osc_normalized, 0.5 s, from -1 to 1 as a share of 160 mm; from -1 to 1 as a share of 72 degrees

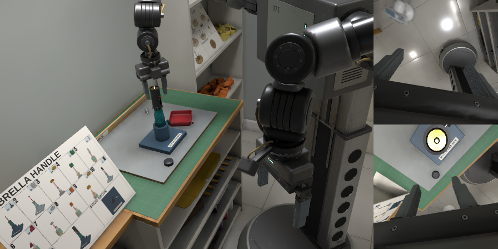R 489 -276 281, 1 0 -100, -100 -6 -1, 57. L 453 442 382, 0 0 -100, 0 -100 0, 110. Base. Camera 757 845 902, -26 -79 -56, -92 37 -10

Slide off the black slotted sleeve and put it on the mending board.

[-0.076, -0.386, 0.002, 0.001, 0.001, 0.032, -0.03, 0.000, -0.002, 0.001, 0.000, 0.000, 0.000, -1.00, 0.000, 0.000, 0.000]
